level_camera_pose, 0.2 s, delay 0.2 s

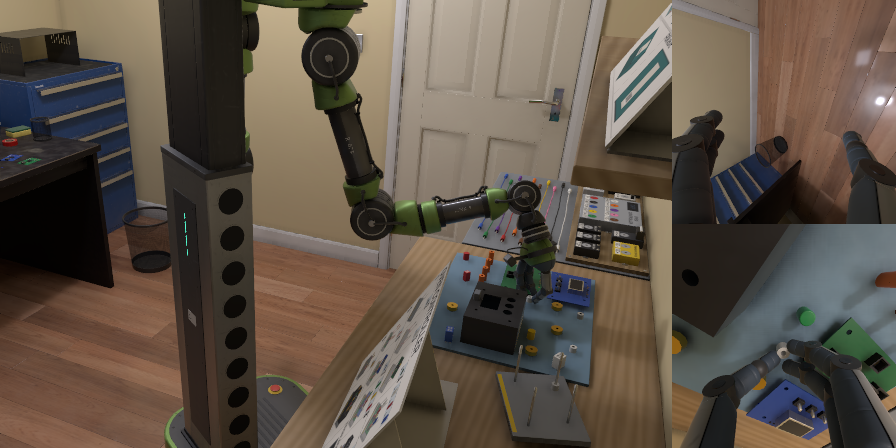R 486 733 1263, 7 99 9, -40 -5 92, 3, tips 0 -12 145, 12 12 147, -12 5 145. L -416 854 2118, 18 74 65, -26 67 -69, 126, tips 0 75 145, 12 -74 147, -12 -74 147. Base. Camera 1620, 1 41 91, 100 -3 0
R622683566507599509460495592003t500500500i500500500m500500500 L396714780518574565474567431126t500500500i500500500m500500500 B500500500

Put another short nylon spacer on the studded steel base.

R620669554508599509464495593000t500501500i500495499m500502501
